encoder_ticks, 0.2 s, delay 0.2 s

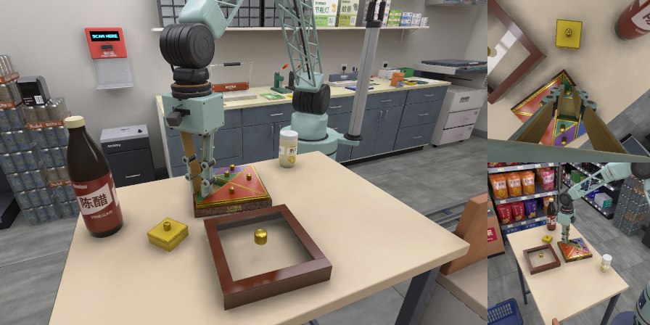R joints 11 32 99 0 49 -2, 782 -150 63, 0 0 -100, -16 -99 0, 24. Torso joints 158. Base. Camera 1291 192 425, -83 -35 -44, -39 92 -1
2176,2411,3173,2048,2609,2027,24,158,0,0,2048

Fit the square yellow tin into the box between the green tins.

2176,2407,3170,2048,2616,2027,25,158,0,0,2048
